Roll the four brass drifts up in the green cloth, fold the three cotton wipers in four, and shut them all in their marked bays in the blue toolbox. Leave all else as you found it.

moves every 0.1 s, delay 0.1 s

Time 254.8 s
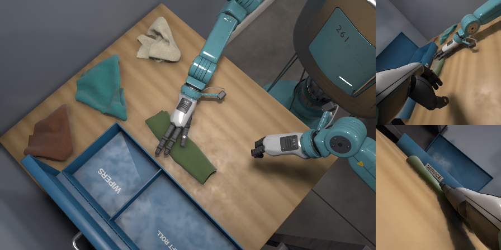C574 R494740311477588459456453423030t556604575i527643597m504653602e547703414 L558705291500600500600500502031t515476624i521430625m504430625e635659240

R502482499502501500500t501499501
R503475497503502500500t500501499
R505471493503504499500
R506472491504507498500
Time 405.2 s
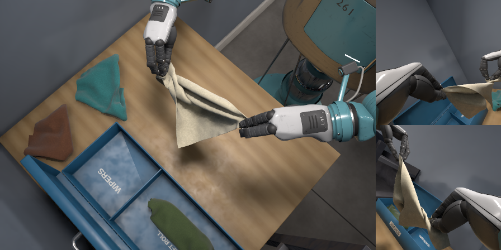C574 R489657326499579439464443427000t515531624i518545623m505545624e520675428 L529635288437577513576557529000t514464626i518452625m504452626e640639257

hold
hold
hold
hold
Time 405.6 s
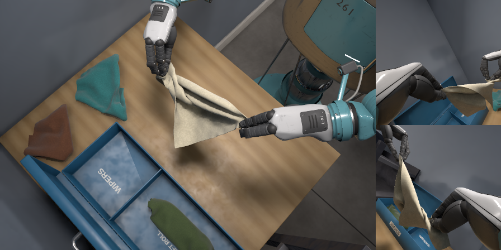C574 R489657326499579439464443427000t515531624i518545623m505545624e520675428 L529635288437577512576557530000t514464626i518452625m504452626e639639258

hold
hold
hold
hold
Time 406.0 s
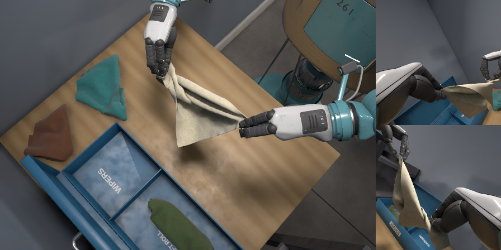C574 R489657326499579439464443427000t515531624i518545623m505545624e520675428 L529635288437577512576557530000t514464626i518452625m504452626e639639258

hold
hold
hold
hold
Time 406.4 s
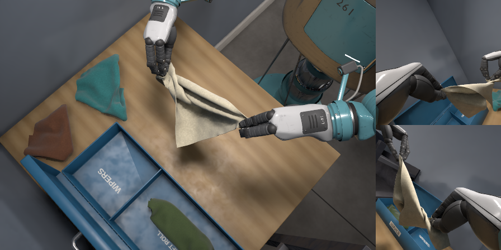C574 R489657326499579439464443427000t515531624i518545623m505545624e520675428 L529635288437577512576557530000t514464626i518452625m504452626e639639258

hold
hold
hold
hold
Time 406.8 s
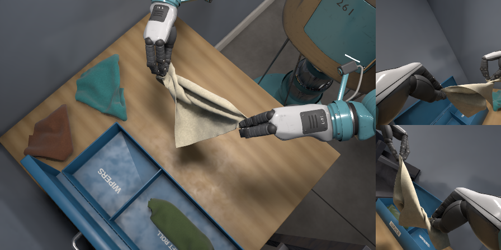C574 R489657326499579439464443427000t515531624i518545623m505545624e520675428 L529635288437577512576557530000t514464626i518452625m504452626e639639258

hold
Rt502517495i502491496m499497498
Rt501511498i503500500m499504500
Rt501504500i502511502m499512501
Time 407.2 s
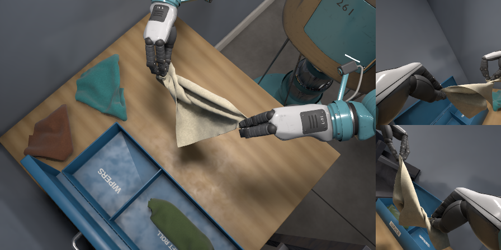C574 R489657326499579439464443427000t516532624i521546624m504546624e520675428 L529635288437577512576557530000t514464626i518452625m504452626e639639258

Rt500501501i500516503m500513501
Ri500515501m500513501
Rt499498500i500508500m500507500
Ri500502499m500503500
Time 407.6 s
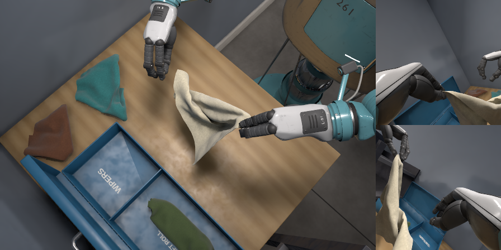C574 R489657326499579439464443426013t515533625i521562626m504561625e520675428 L529635288437577512576557530000t514464626i518452625m504452626e639639258

Ri500499500
Rt500495500i500503500m500504500
R499499501t500493500i500506500m500506500
R499498502t500494500i500505500
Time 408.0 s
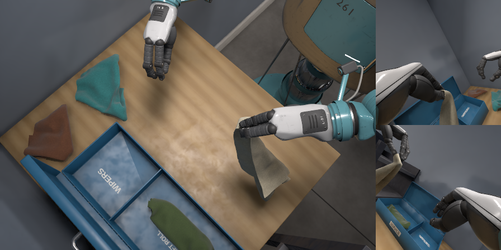C574 R489657326499579439464443426019t515530624i521564625m504564625e520675428 L529635288437577512576557530000t514464626i518452625m504452626e639639258

R498497504t500491500i500509500m500508500
R498496505t500496500i500504500m500504500
R497496506t500492500i500508500m500508500
R498498505500499499500t500497500i500503500m500503500
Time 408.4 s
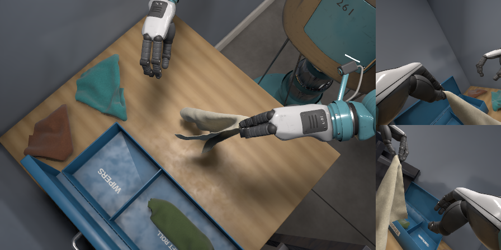C574 R488656328499579439464443427033t515523624i521571625m504571625e519674429 L529635288437577512576557530000t514464626i518452625m504452626e639639258

R499502503500499496500t500493500i500507500m500507500 L500499500
R500506502499498492500t500497500i500503500m500503500 L499498501
R501510502499496488500t500495500i500505500m500505500 L498497501
R501512501499495486500 L497497502
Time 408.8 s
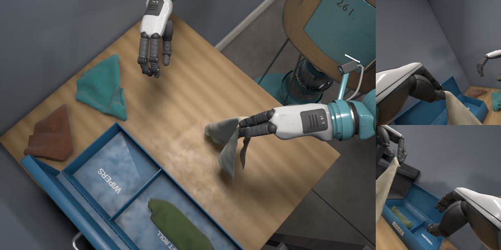C574 R488658329510578438461446426045t515517624i521577625m504577625e520674430 L529635288437577512576557530000t514464626i518452625m504452626e639638258

R502512500499496485500t501496500i500503500m500503500 L497497502
R502513499499496485500m500502500 L497496502
R502514499499496485500 L497496502
R502514498499496484500t500499500 L497496502
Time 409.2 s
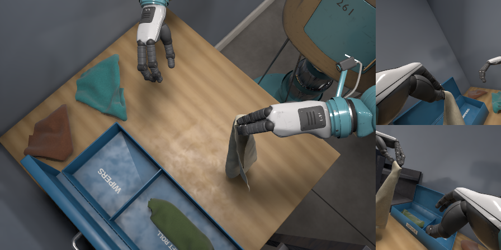C574 R490663329531572438454454424051t515514624i521580625m504580625e521675429 L528633289437577512576557530000t514464626i518452625m504452626e637638258

R502514497500497484500 L498497502
R502515496500498485500 L498497501
R503515495500498485500 L497497501
R504516494500498485500 L497496502
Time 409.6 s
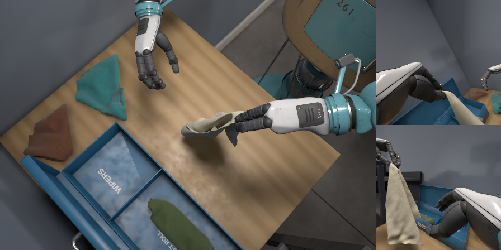C574 R491669327549563439448465422052t515513624i521580625m504580625e522677426 L527632289437577512576557530000t514464626i518452625m504452626e635637258

R505516493501498485500 L497497502
R506516493501499485500 L498497501
R505514494501499487500 L498497501
R505512495501499490500 L498497501
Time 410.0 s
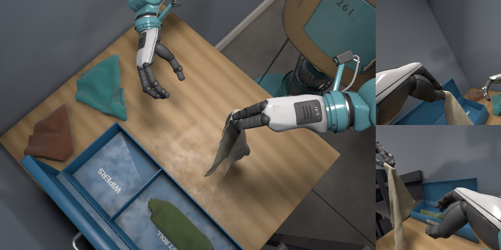C574 R494675324562551441444477421052t515513624i521580625m504580625e524679422 L526631290437577512576557530000t514464626i518452625m504452626e634636259

R503509496501500492500 L499498501
R502506498500500495500
R501503499500500498500 L500499501
hold
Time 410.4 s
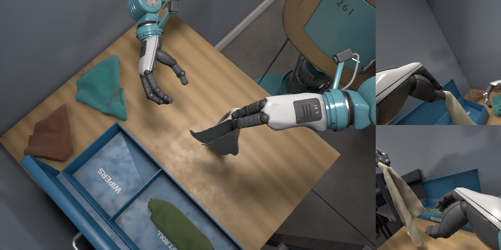C574 R495678323567546442442482420052t515513624i521580625m504580625e525680421 L525630290437577512576557530000t514464626i518452625m504452626e633636259

hold
hold
hold
hold
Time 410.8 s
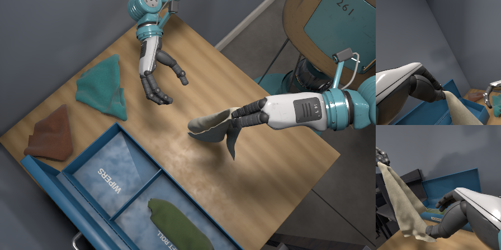C574 R495678323567546442442483420052t515513624i521580625m504580625e525680421 L525630291437577512576557530000t514464626i518452625m504452626e633636259

hold
hold
hold
hold
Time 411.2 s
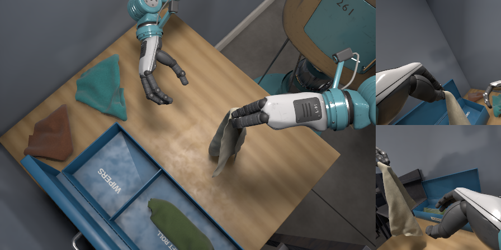C574 R495678323566546442442482420052t515513624i521580625m504580625e525680421 L525630291437577512576557530000t514464626i518452625m504452626e633636259

hold
hold
hold
hold
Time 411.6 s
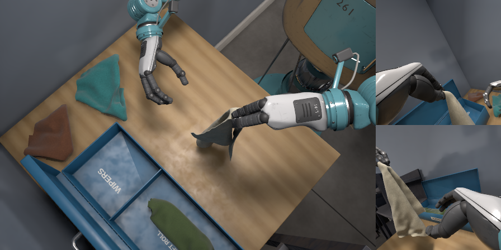C574 R495678323566546442442482420052t515513624i521580625m504580625e525680421 L525630291437577512576557530000t514464626i518452625m504452626e633636259

hold
hold
hold
hold
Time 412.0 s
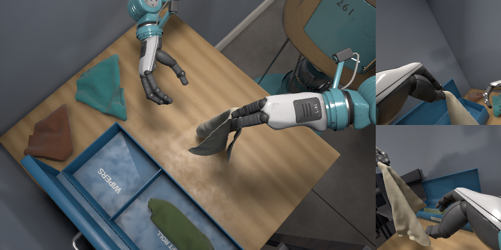C574 R495678323566546442442482420052t515513624i521580625m504580625e525680421 L525630291437577512576557530000t514464626i518452625m504452626e633636259

hold
hold
hold
hold
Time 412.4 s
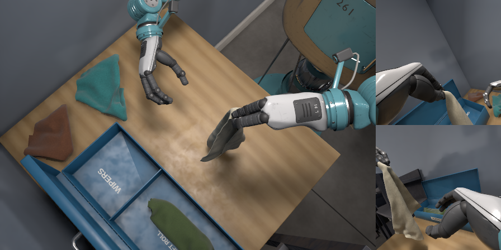C574 R495678323566546442442482420052t515513624i521580625m504580625e525680421 L525630291437577512576557530000t514464626i518452625m504452626e633636259

hold
hold
hold
hold
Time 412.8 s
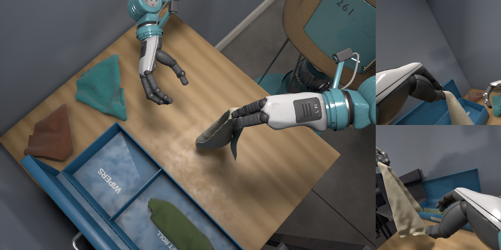C574 R495678323566546442442482420052t515513624i521580625m504580625e525680421 L525630291437577512576557530000t514464626i518452625m504452626e633636259

hold
hold
hold
hold
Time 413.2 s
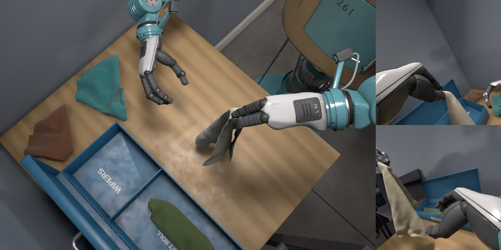C574 R495678323566546442442482420052t515513624i521580625m504580625e525680421 L525630291437577512576557530000t514464626i518452625m504452626e633636259

hold
hold
hold
hold
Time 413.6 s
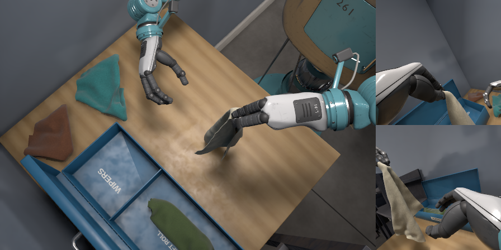C574 R495678323566546442442482420052t515513624i521580625m504580625e525680421 L525630291437577512576557530000t514464626i518452625m504452626e633636259

hold
hold
hold
hold
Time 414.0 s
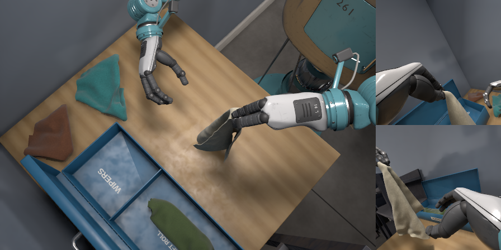C574 R495678323566546442442482420052t515513624i521580625m504580625e525680421 L525630291437577512576557530000t514464626i518452625m504452626e633636259

hold
hold
hold
hold
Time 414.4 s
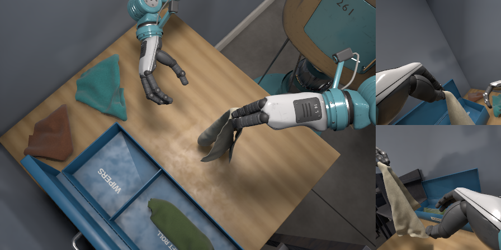C574 R495678323566546442442482420052t515513624i521580625m504580625e525680421 L525630291437577512576557530000t514464626i518452625m504452626e633636259

hold
hold
hold
hold
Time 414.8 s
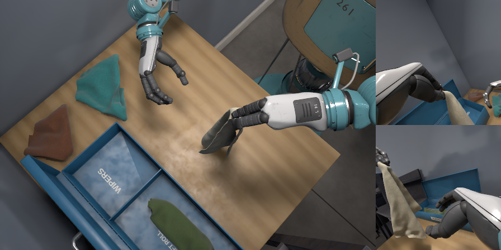C574 R495678323566546442442482420052t515513624i521580625m504580625e525680421 L525630291437577512576557530000t514464626i518452625m504452626e633636259

hold
hold
hold
hold
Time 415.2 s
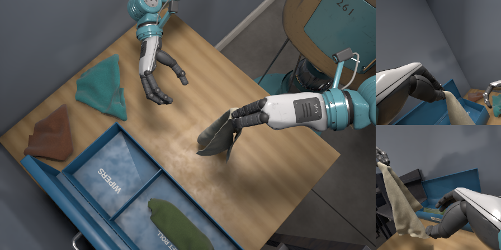C574 R495678323566546442442482420052t515513624i521580625m504580625e525680421 L525630291437577512576557530000t514464626i518452625m504452626e633636259

hold
hold
hold
hold
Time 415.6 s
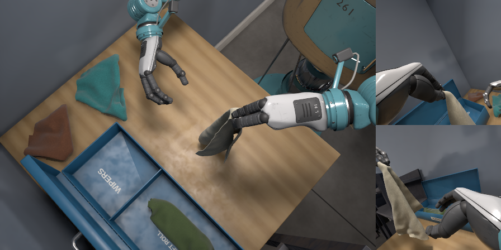C574 R495678323566546442442482420052t515513624i521580625m504580625e525680421 L525630291437577512576557530000t514464626i518452625m504452626e633636259

hold
hold
hold
hold
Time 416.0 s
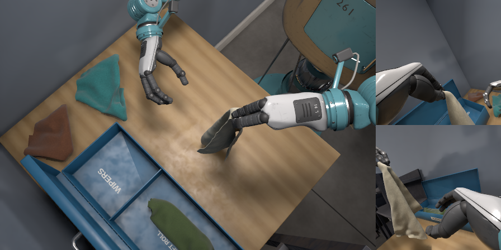C574 R495678323566546442442482420052t515513624i521580625m504580625e525680421 L525630291437577512576557530000t514464626i518452625m504452626e633636259

hold
hold
hold
hold
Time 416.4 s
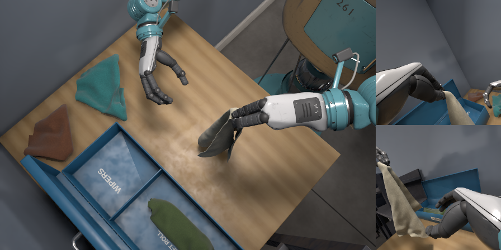C574 R495678323566546442442482420052t515513624i521580625m504580625e525680421 L525630291437577512576557530000t514464626i518452625m504452626e633636259

hold
hold
hold
hold
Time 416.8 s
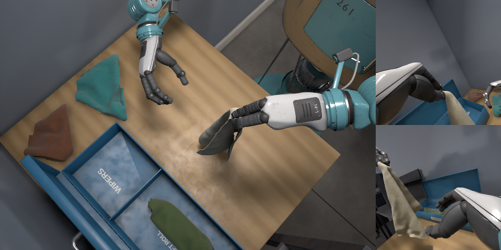C574 R495678323566546442442482420052t515513624i521580625m504580625e525680421 L525630291437577512576557530000t514464626i518452625m504452626e633636259

hold
hold
hold
hold
hold
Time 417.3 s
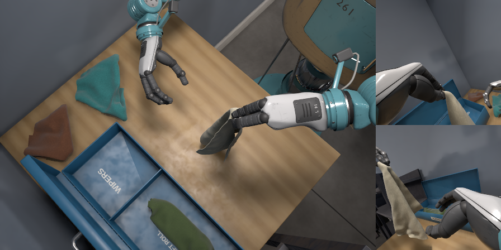C574 R495678323566546442442482420052t515513624i521580625m504580625e525680421 L525630291437577512576557530000t514464626i518452625m504452626e633636259

hold
hold
hold
hold
hold
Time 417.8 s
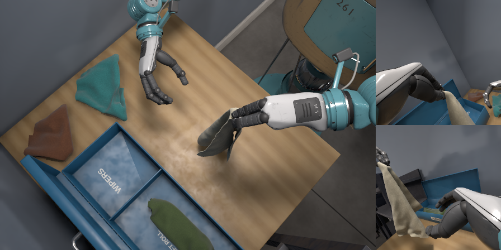C574 R495678323566546442442482420052t515513624i521580625m504580625e525680421 L525630291437577512576557530000t514464626i518452625m504452626e633636259

hold
hold
hold
hold
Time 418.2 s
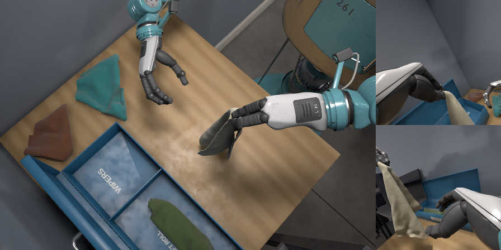C574 R495678323566546442442482420052t515513624i521580625m504580625e525680421 L525630291437577512576557530000t514464626i518452625m504452626e633636259

hold
hold
hold
hold
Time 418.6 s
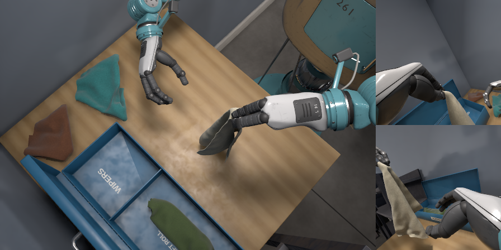C574 R495678323566546442442482420052t515513624i521580625m504580625e525680421 L525630291437577512576557530000t514464626i518452625m504452626e633636259

hold
hold
hold
hold
